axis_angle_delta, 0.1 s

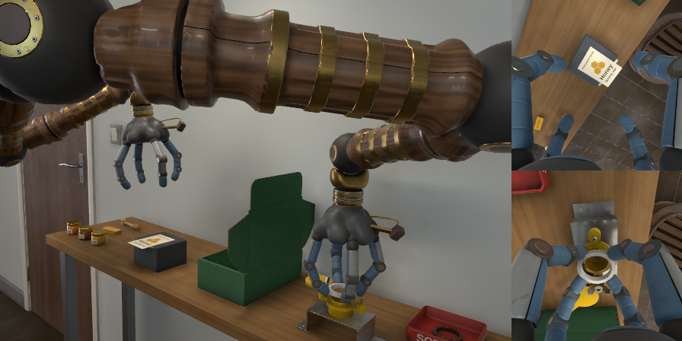R 632 -111 954, 0 0 -100, -85 53 0, 50, tips 0 -35 178, 34 0 177, 0 35 178, -36 0 178. L 424 463 1109, 9 -8 -99, 5 -99 9, 132, tips 0 80 179, 72 0 179, 0 -72 179, -72 0 179. Base. Camera 26 -686 1317, 55 82 -15, 84 -55 3

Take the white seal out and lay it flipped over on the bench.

right position: 0.0 -0.1 0.5; gripper: 3.5; thumb: 0.0 2.2 -1.1; index: -3.1 0.0 -1.7; middle: 0.0 -3.4 -1.8; ring: 3.1 0.0 -1.6
left position: 0.0 0.0 0.0; gripper: 11.5; thumb: 0.0 -0.9 0.0; index: -1.2 0.0 0.0; middle: 0.0 1.2 0.0; ring: 1.2 0.0 0.0
base: 0.0 0.0 0.0
